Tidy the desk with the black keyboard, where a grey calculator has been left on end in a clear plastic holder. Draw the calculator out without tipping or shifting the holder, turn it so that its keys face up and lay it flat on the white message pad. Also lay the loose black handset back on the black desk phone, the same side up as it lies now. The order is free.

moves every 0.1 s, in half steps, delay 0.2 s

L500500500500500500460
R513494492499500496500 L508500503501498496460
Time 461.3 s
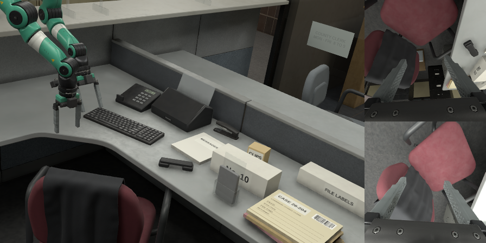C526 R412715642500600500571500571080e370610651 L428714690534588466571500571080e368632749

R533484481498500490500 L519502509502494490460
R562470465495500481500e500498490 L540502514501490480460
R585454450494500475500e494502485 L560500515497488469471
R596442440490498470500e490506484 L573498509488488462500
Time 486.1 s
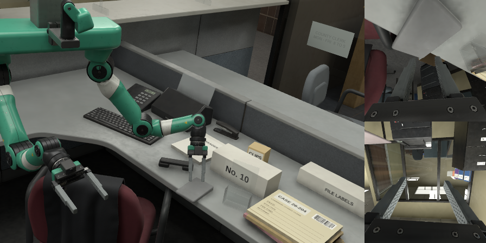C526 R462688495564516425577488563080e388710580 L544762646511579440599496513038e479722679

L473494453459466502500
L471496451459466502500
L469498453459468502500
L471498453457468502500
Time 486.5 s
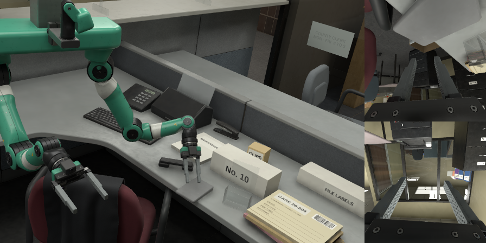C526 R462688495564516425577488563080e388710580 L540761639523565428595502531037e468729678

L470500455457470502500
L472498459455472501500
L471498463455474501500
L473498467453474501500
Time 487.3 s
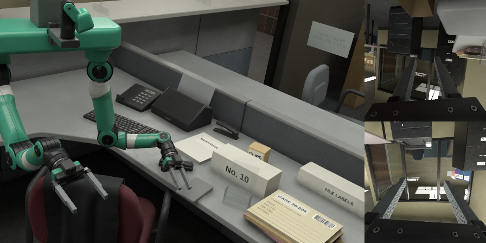C526 R462688495564516425577488563080e388710580 L532760627544530416583522552037e444735675

L479506491455474503500
L478510497457472505500
L478514501456472507500
L477518505458472508500
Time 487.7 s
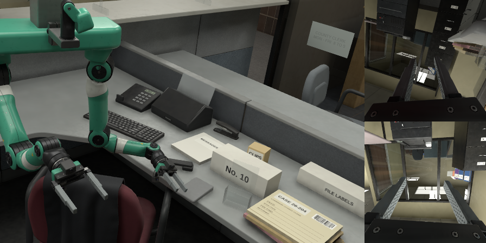C526 R462688495564516425577488563080e388710580 L528761625557508418574538556037e436736675

L477522507458472510500
L476522510458470512500
L476524514457470514500
L475524516459470514500
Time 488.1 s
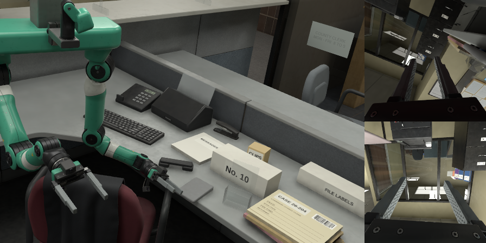C526 R462688495564516425577488563080e388710580 L525763625569494428563554555037e431735675

L475522520459472514500
L476520523459472514500
L478516527459470514500
L483514530459470514500
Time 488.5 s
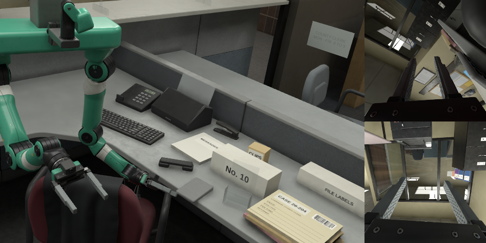C526 R462688495564516425577488563080e388710580 L521767628579485441551570550037e429735677

L487512534459468514500
L490510537459468514500
L494508538461466516500
L496510538461466516500
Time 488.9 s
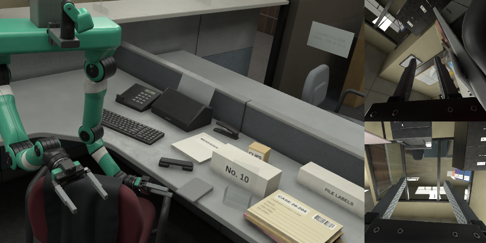C526 R462688495564516425577488563080e388710580 L518768631588480456539582542037e430735679

L498514536463466517500
L501518533463466517500
L504520529465466517500
L504524527467464519500
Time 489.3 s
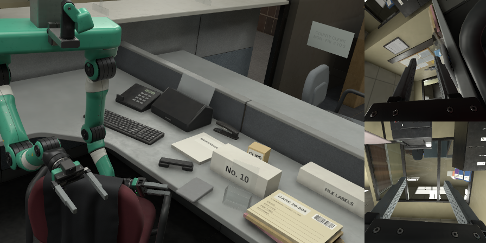C526 R462688495564516425577488563080e388711580 L517770637595481476526592529037e433735679

L506526525467464519500
L510528524469462519500
L517530523471462518500
L521526521476464514500
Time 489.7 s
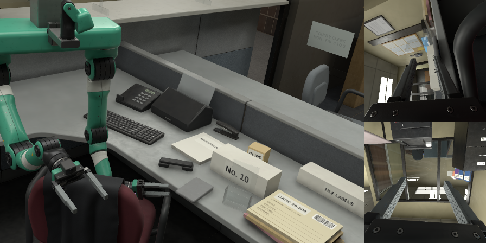C526 R462688495564516425577488563080e388711580 L518773641599488497513598516037e436736675

L521522519480470511500
L516514515489478508500
hold
hold
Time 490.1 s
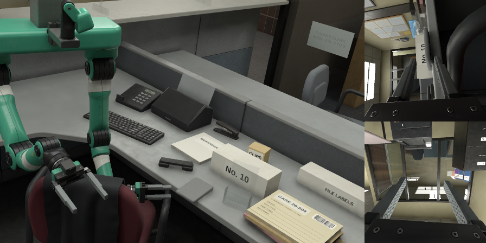C526 R462688495564516425577488563080e388711580 L521777644599496517504600504037e440735668

hold
hold
L514500502
L526498504498502500500
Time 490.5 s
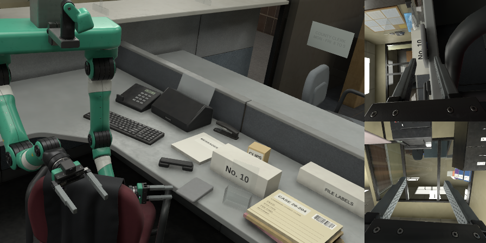C526 R462688495564516425577488563080e388711580 L522778645598498521502600503037e440735667

L537498508
L541498508
L539500508
L536500505
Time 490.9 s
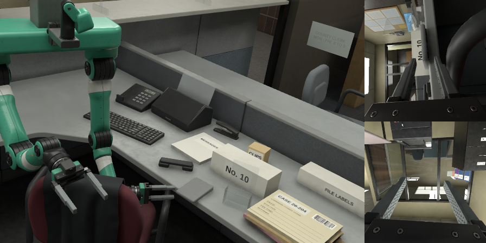C526 R462688495564516425577488563080e388710580 L526777646598498520502600502037e442735667

L530500505
L523500506
L516500504
hold
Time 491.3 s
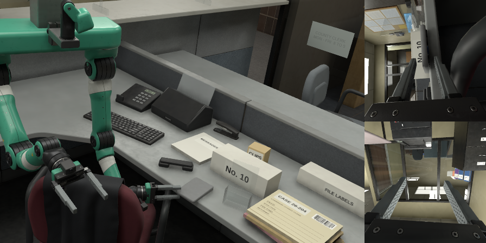C526 R462688495564516425577488563080e388711580 L531777647598498520502600502037e444735665

hold
hold
hold
L500500500500500500496
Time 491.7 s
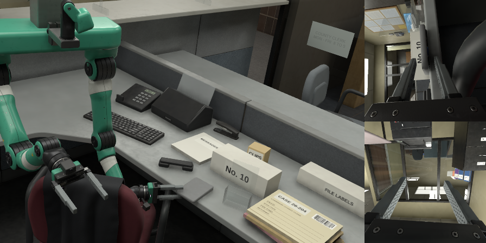C526 R462688495564516425577488563080e388711580 L533777647598498520502600502037e444735665

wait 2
L500500500500500500496
hold
L500500500500500500496
hold
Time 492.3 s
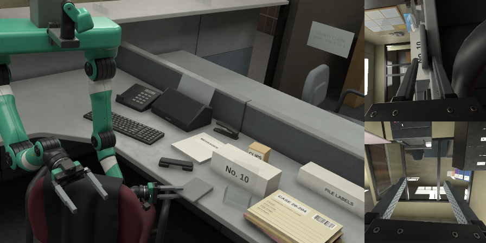C526 R462688495564516425577488563080e388710580 L533777647598498520502600502029e444735665

L500500500500500500496
hold
L500500500500500500496
hold
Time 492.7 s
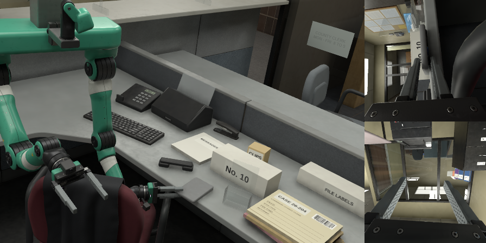C526 R462688495564516425577488563080e388710580 L533777647598498520502600502021e444735665

L500500500500500500496
hold
L500500500500500500496
hold
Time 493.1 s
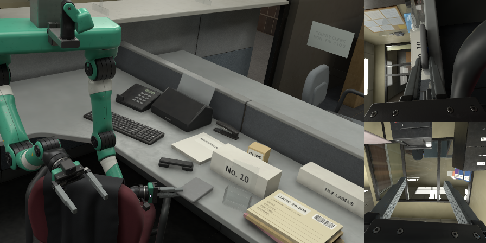C526 R462688495564516425577488563080e388710580 L533777647598498520502600502014e444735665

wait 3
L500486498
L500470498
L500444500
L500428502
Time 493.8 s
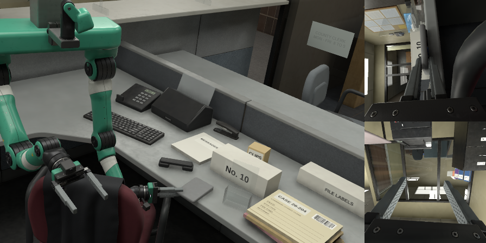C526 R462688495564516425577488563080e388711580 L533777647598498520501600502013e443735666

L500438502
hold
hold
hold
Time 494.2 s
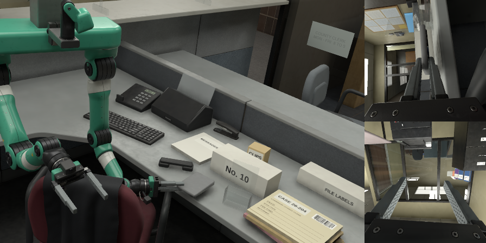C526 R462688495564516425577488563080e388710580 L533768647598499520501600502013e438736673

hold
L500498500
hold
L499494508506498499500
L497488518516500498500
L495480536529500496500
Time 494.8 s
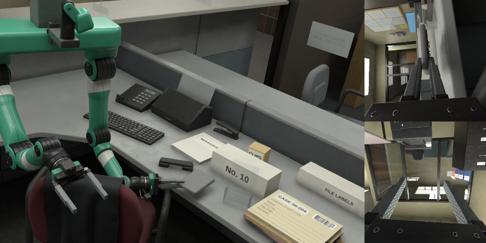C526 R462688495564516425577488563080e388710580 L533766647598498520501600502013e438736673

L493474547541502496500
L489470557547504495500
L487468559551504496500
L485466560551504496500
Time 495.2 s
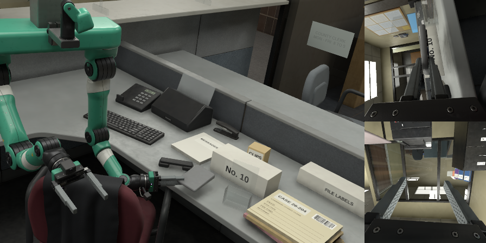C526 R462688495564516425577488563080e388710580 L532763652598494519503599517013e434736677

L481468560553502496500
L477468559553502496500
L473470559553502496500
L469472556551500498500
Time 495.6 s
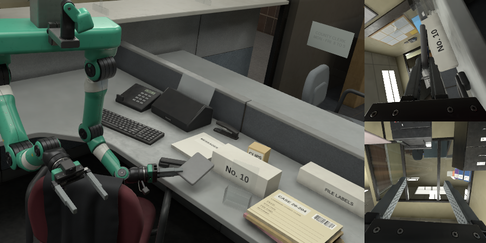C526 R462688495564516425577488563080e388710580 L530758662598488514505590543013e425734682

L467474556551498500500
L465474553551494500500
L465474553552492502500
L466476551552490502500
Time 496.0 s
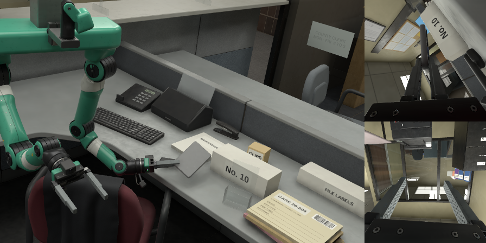C526 R462688495564516425577488563080e388710580 L525754670598484509506574566013e415732682

L468478552552488504500
L468478550550486506500
L470478550550484506500
L473478546549484508500
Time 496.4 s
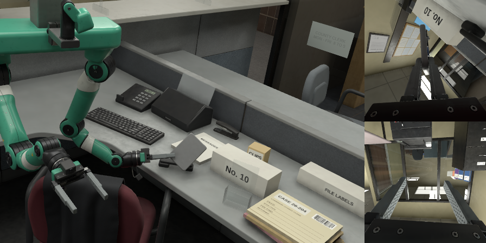C526 R462688495564516425577488563080e388711580 L520750678598483509501553585013e406729677

L477480547549484508500
L481480544549484508500
L485482544547484509500
L490482541547484509500
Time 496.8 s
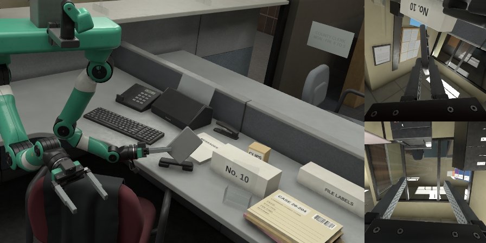C526 R462688495564516425577488563080e388711580 L515747685598484513492529595013e402727668

L492486541549484512500
L496490540549486512500
L500492540549486514500
L506496541548488516500
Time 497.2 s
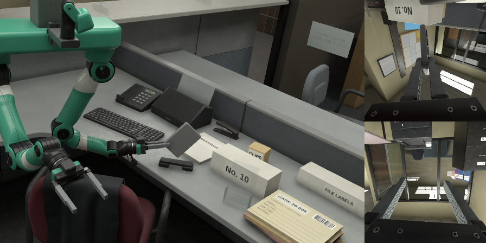C526 R462688495564516425577488563080e388711580 L514744692597486517482499598013e403726660

L510498542548488517500
L513502547548488519500
L515506547546488519500
L519508549545488521500
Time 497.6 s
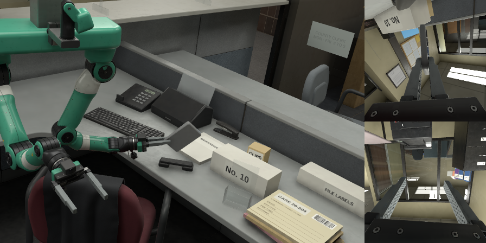C526 R462688495564516425577488563080e388711580 L515744698597489520478475594013e408727655

L520510552545488521500
L524512554545488521500
L528510557547488521500
L531512559545486521500
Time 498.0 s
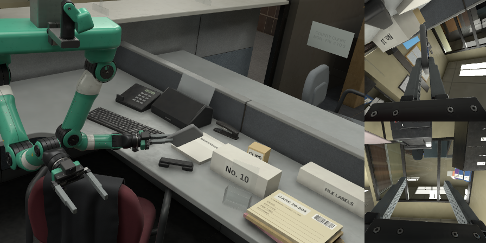C526 R462688495564516425577488563080e388711580 L518745705597495524477451584013e413729655

L533510560545486521500
L537510560545486521500
L539510561545484521500
L543510561545484521500
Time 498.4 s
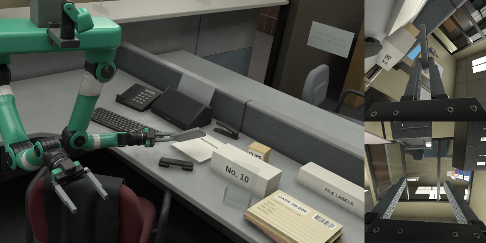C526 R462688495564516425577488563080e388710580 L522747714595500530478429567013e418732660

L545510560543482523500
L548512558543482525500
L550516554540480526500
L551518550538480526500
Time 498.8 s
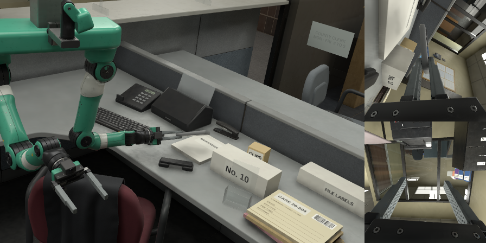C526 R462688495564516425577488563080e388710580 L530750725592503540484411544013e424734666

L549518548538480528500
L548522544536480532500
L547524540535480534500
L543528535531480535500
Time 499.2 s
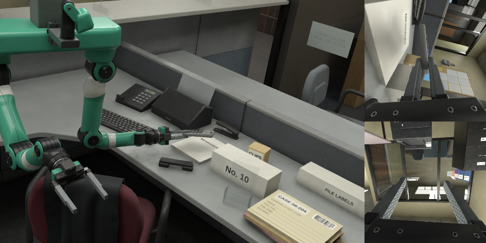C526 R462688495564516425577488563080e388710580 L538752733586507551495403523013e432736672

L540528530529482537500
L534530528525482534500
L527532522522486530500
L518536515515490519500
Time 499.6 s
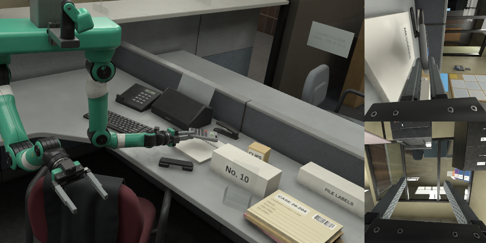C526 R462688495564516425577488563080e388710580 L544757738578514561512401507013e441735677

L509540507
L504538503
L502534500
hold
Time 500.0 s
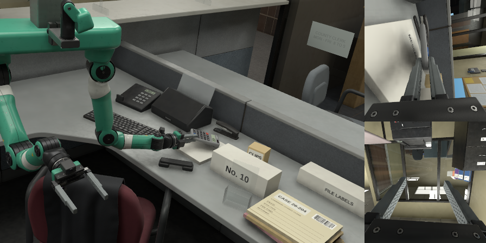C526 R462688495564516425577488563080e388711580 L547762740574516565520402501013e446735678

L500512500
hold
L500500500502500500500
L500500500
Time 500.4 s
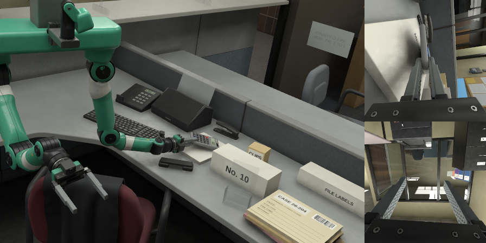C526 R462688495564516425577488563080e388710580 L547766740574516565520402501013e447735679

hold
hold
L500500500500500502523
L498502502499500504500
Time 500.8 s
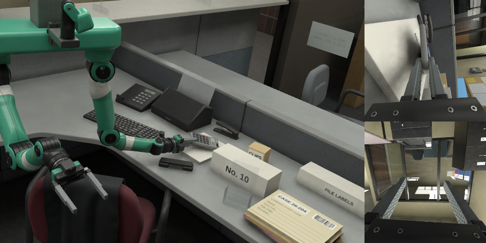C526 R462688495564516425577488563080e388710580 L547766740574516566520402500013e448735679

L498504502500500514500
L497504504500500524500
L498504502500500536500
L496504499500500542500
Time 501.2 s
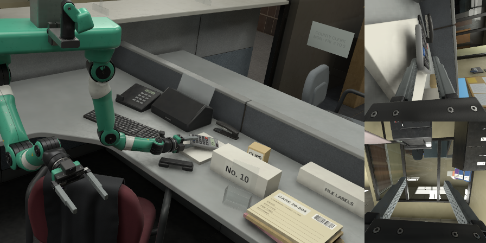C526 R462688495564516425577488563080e388711580 L546766740573518566524403501036e447735679

L492506497499502544500
L487506494498502542500
L481506495497502530500
L476502496
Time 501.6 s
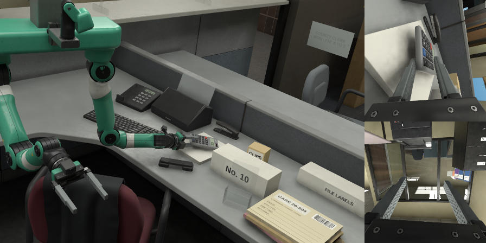C526 R462688495564516425577488563080e388711580 L545767741566535566546411501036e448735679

L472502498
L468498499
L458478494
L453462489
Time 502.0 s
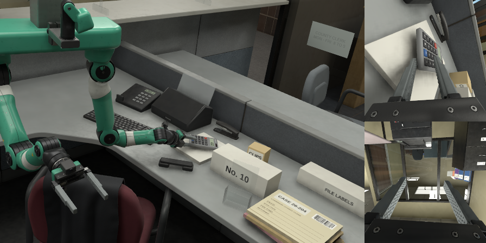C526 R462688495564516425577488563080e388711580 L542767740564541565553415501036e445735678

L459462490
hold
hold
hold
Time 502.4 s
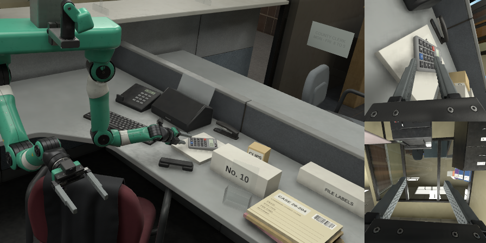C526 R462688495564516425577488563080e388710580 L535762739564541565553415501036e439736675

L500498500
hold
L500498498
L503492490502500490500
L506482477503500480522
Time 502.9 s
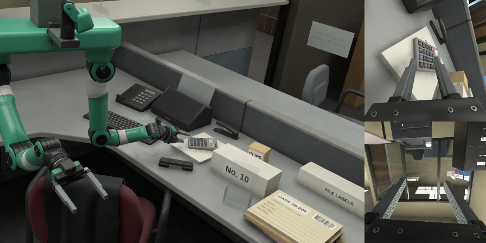C526 R462688495564516425577488563080e388711580 L535761738564541565553415501036e438736675

L507474455503502466500
L510470437502504458500
L512468421499506451500
L516468411496510449500
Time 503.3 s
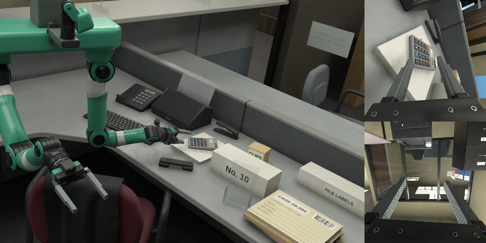C526 R462688495564516425577488563080e388711580 L535758733569531566540409500058e435736674

L520470408492516448500
L526470409490520450500
L529476415485524453500
L535480420480528458500
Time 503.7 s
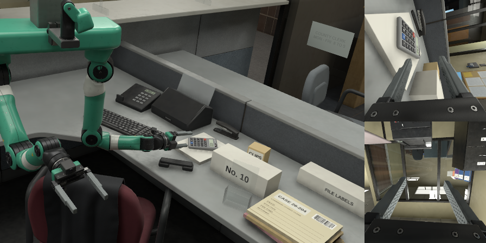C526 R462688495564516425577488563080e388711580 L538754720579512561515401501058e430735674

L540490427473532465500
L542500436468534473500
L545508446464534482500
L545512456461534488500
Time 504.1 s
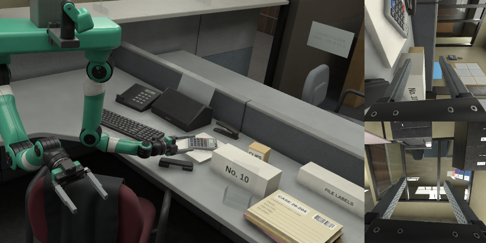C526 R462688495564516425577488563080e388711580 L545751707589502545494401515058e430735674

L544512462458534494500
L542510466458534498500
L540504466458534500500
L536498465460536500500
